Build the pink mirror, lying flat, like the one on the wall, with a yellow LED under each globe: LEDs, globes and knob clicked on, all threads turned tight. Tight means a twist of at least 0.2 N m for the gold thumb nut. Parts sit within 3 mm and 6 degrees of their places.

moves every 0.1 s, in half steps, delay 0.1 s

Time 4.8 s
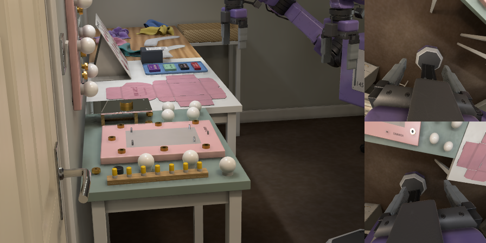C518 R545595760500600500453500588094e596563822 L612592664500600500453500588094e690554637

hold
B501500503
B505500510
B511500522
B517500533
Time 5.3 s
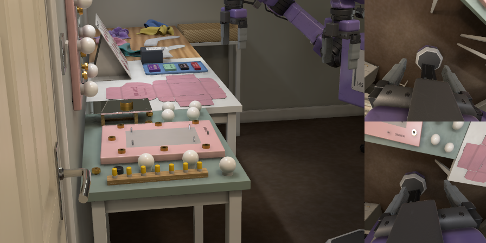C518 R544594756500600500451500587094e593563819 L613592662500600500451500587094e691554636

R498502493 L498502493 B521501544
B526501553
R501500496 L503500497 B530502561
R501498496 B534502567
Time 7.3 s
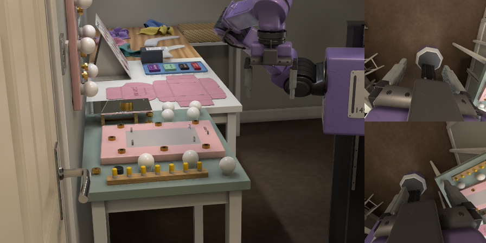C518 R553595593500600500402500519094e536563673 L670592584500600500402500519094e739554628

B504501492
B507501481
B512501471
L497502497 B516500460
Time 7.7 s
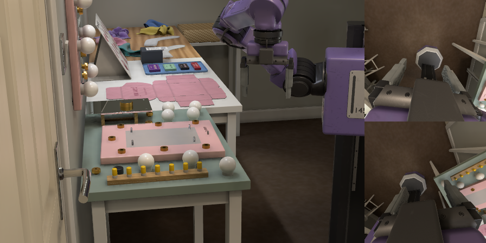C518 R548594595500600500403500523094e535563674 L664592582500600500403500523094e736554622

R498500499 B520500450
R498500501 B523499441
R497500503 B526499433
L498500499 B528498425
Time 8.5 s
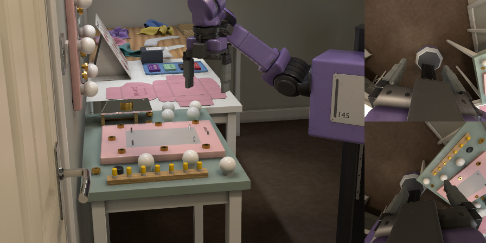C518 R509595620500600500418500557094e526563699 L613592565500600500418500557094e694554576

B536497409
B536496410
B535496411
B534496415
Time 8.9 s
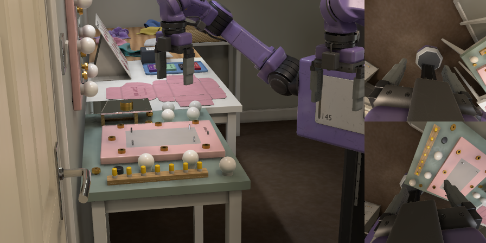C518 R490595645500600500435500576094e526563717 L576592565500600500435500576094e658554556

B532497422
B531497427
B528497433
B525498440
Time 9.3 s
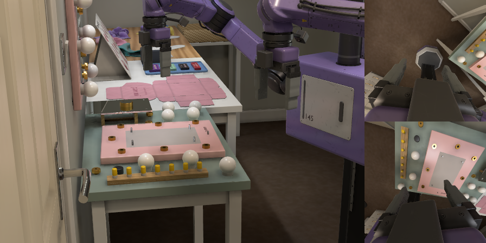C518 R479595669500600500453500588094e530563732 L546592573500600500453500588094e623554546

R502500501 B522498450
R502498499 B519498458
R503498497 B515498466
L503500497 B510499476
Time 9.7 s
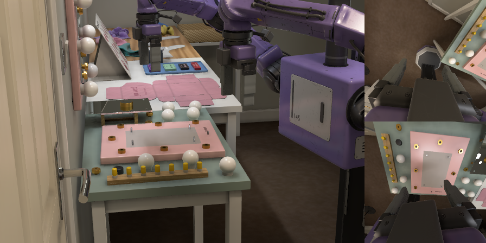C518 R474595685500600500465500594094e533563740 L528592581500600500465500594094e601554544

B506499486
R503498497
hold
hold
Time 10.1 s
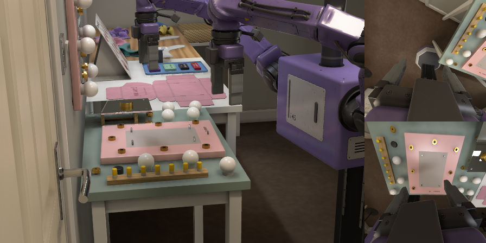C518 R474595688500600500467500594094e534563741 L525592583500600500467500594094e597554544

hold
hold
B500500500
L500496500
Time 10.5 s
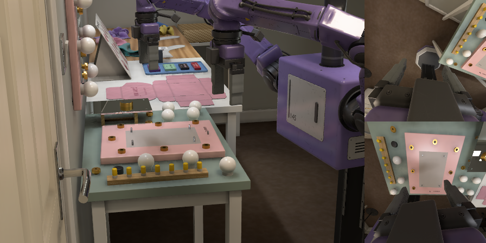C518 R474595688500600500467500594094e534563741 L525592582500600500467500594094e598554544

Re499496504 L500492500e500492500
R500502500e498492506 L500486500e500484500
R500502500e497488510 L500478500e501478498
Re497486512 L500472500e501472498
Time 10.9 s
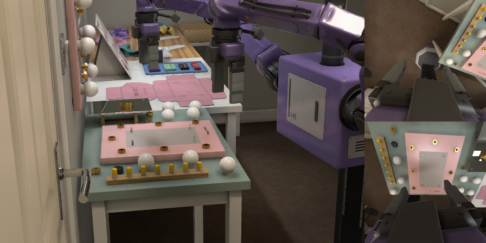C518 R474595687500600500467500594094e534562742 L525590582500600500467500594094e598552544

Re494482513 L500466500e500466500
Re494478515 L500460500e500460500
Re494476515 L502454501e500454500
Re493472517 L502450501e500450500
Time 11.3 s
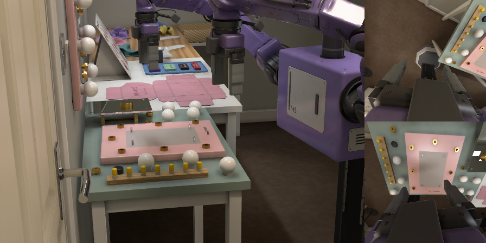C518 R474595687500600500467500594094e533560743 L525585582500600500467500594094e598548544

Re493470517 L500446500e500446500
Re493468517 L500444500e500444500
Re493468517 L500442500e500442500
Re494466515 L500440500e500442500
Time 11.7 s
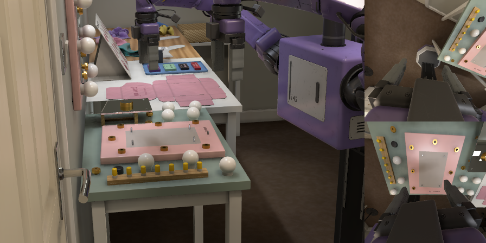C518 R474595687500600500467500594094e532555746 L525577582500600500467500594094e598540544

Re494466515 L500440500e500440500
Re494466513 L500440500e500440500
Re494466513 L500442500e500440500
Re495466511 L500444500e501442498
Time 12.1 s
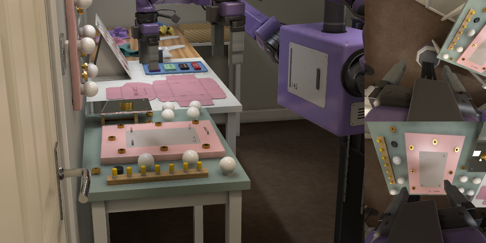C518 R474595687500600500467500594094e531548748 L525566582500600500467500594094e598528544

Re495466511 L500446500e501444498
Re495468509 L500452500e501450498
Re496472507 L500456500e500456500
Re497476505 L502462501e500462500
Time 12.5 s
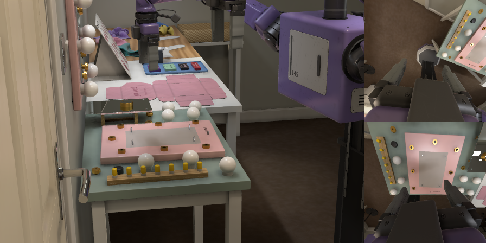C518 R474595687500600500467500594094e530543750 L525558582500600500467500594094e598520544

R500498500e497480505 L501466498e500468500
Re499484504 L500472500e500474500
L500480500e500480500
L500488500
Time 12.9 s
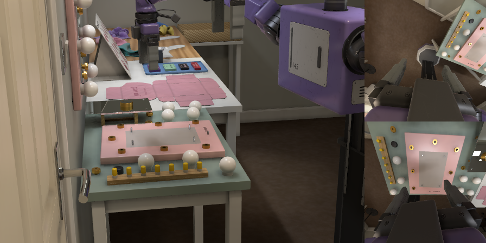C518 R474595687500600500467500594094e529541750 L525554582500600500467500594094e598516544

R500498500
hold
hold
R496504514500494500500 L503498497500494500500
R492514529500486500470 L506498493500486500500
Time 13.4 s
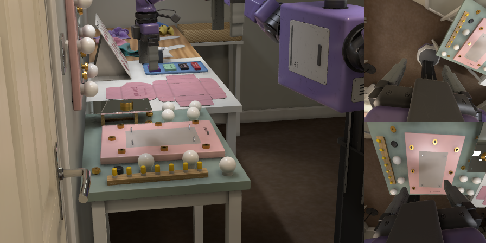C518 R474595688500600500467500594094e529540750 L525553582500600500467500594094e598515544

R484528552500474500500 L512500487500474500500
R479540571500464500500 L515500483500466500500
R472550588500458500500 L518500478500458500500
R470556596500454500500 L521498477500454500500
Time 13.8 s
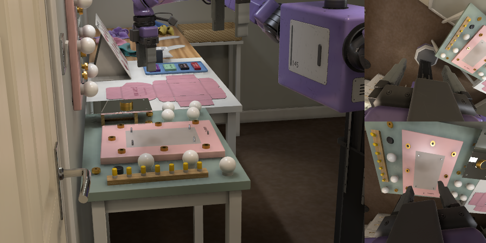C518 R471599695500600500454500589064e530544754 L527553580500600500455500589094e599515543

R469558601500450500500 L521498477500452500500
R469560601502450501500 L519498476500456500500
R468560603502448501500 L515500481500464500500
R468560603502448501500 L512500485500472500500
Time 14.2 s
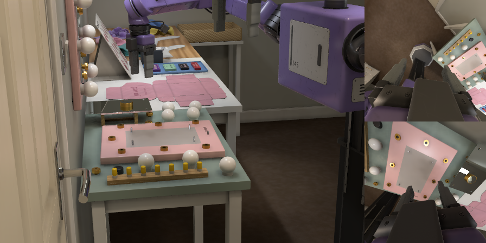C518 R465609713500600500430500571064e534553761 L530553576500600500432500574094e604516540

R468558603500448500500
R468560603500450500500
R468558603499450502500
R466560603501450502500
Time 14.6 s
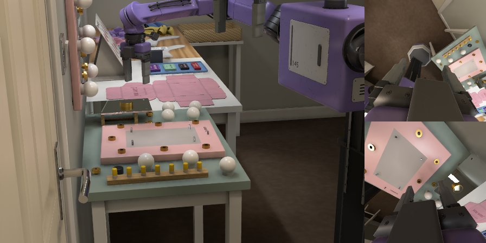C518 R460619729501600499413501549064e536558763 L531553575500600500427500568094e605516539

R468560603501448502500
R468558603502448501500e494520498
R468558603502448501500e489522495
R467558601502448501500e482520489
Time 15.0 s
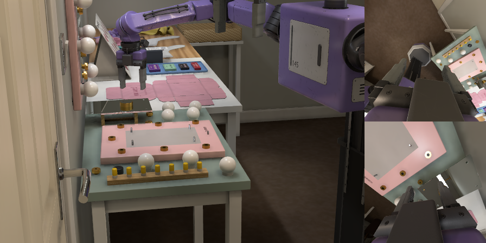C518 R455628745501600500403501523064e536561763 L531553575500600500427500568094e605516539

R468556597501448502500e477516486
R470550589499450502500e472512480
R475544578499454502500
R478538567501460502500
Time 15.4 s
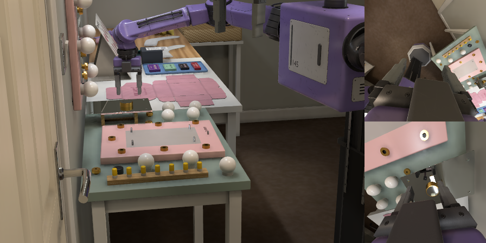C518 R450637760501600499400501497064e532564760 L531553575500600500427500568094e605516539

R482536553501472502500
R485532540
R491524525
hold
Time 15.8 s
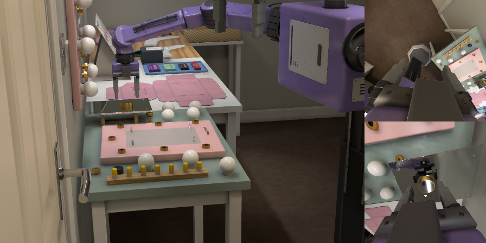C518 R448642767500600500401500484064e528566757 L531553575500600500427500568094e605516539

hold
hold
hold
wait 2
R498512501500502500500
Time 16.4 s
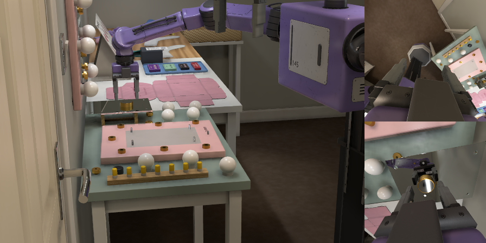C518 R447643768499600500401499484064e528566757 L531553575500600500427500568094e605516539

R497522503
R497532503501502498500
R499534504
hold
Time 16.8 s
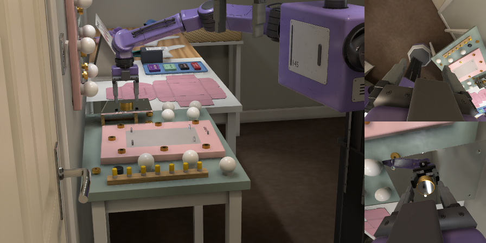C518 R447646768500600500401500485064e527567756 L531553575500600500427500568094e605516539

R500514500
R500504500
R500502500500500500460
R500500500500500500460
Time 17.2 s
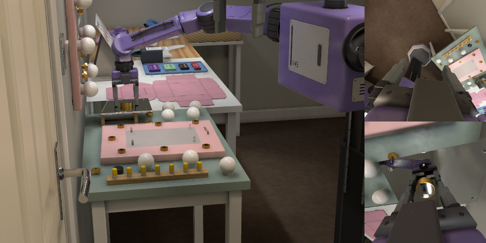C518 R447649768500600500401500485064e526568755 L531553575500600500427500568094e605516539

R500500500500500500460
R500500500500500500490
R500500500500500500490
R500500500500500500490
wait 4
R504486493
R510472484
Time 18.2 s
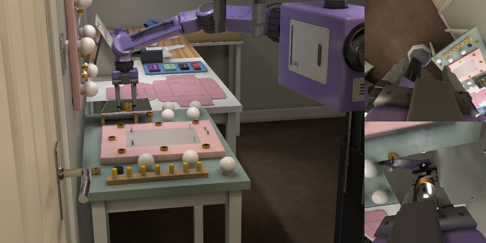C518 R447649768500600500401500485047e526568755 L531553575500600500427500568094e605516539

R527462455
R545460427499502502500
R562466399
R571478384
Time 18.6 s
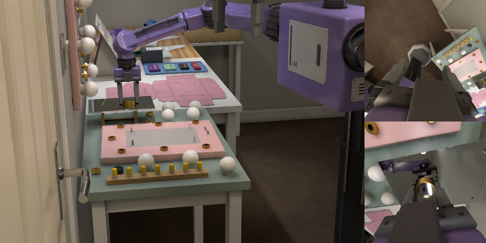C518 R453644760501600501401501486047e533565761 L531553575500600500427500568094e605516539

R575486377
R576494373498502501500
R577494374
R577494374
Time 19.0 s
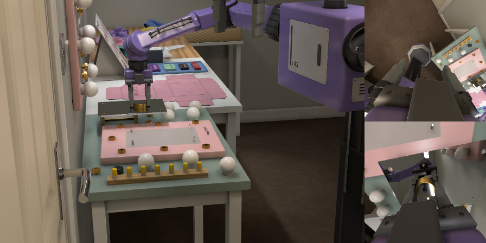C518 R464643741500600500401500487047e541566767 L531553575500600500427500568094e605516539

R579494374
R579494374
R579496374500502500500
R577496376
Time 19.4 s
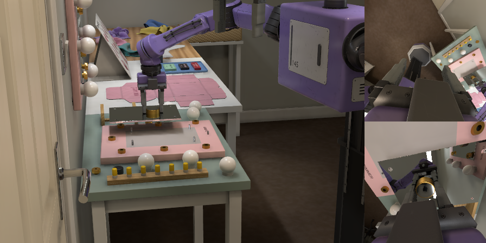C518 R476643721500600500401500488047e543567768 L531553575500600500427500568094e605516539

R573502381e475494487
R569510390498500499500
R553522417
R535528447
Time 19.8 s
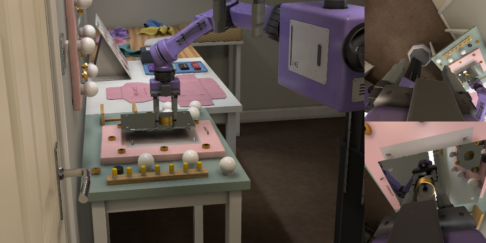C518 R487645704500600501401500489047e539565765 L531553575500600500427500568094e605516539

R517522474
R507512489
hold
hold
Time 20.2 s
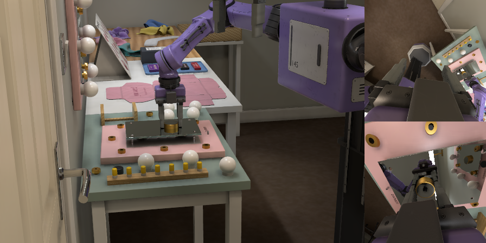C518 R489648701501600500401501489047e537565764 L531553575500600500427500568094e605516539

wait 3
R500498500
R500500500499502502500
R501504498
R501508498
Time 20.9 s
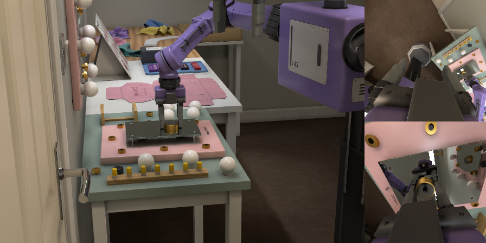C518 R489649701501600500401501489047e537565764 L531553575500600500427500568094e605516539

R501510498
R500510500501500502500
R500510500
R500510500
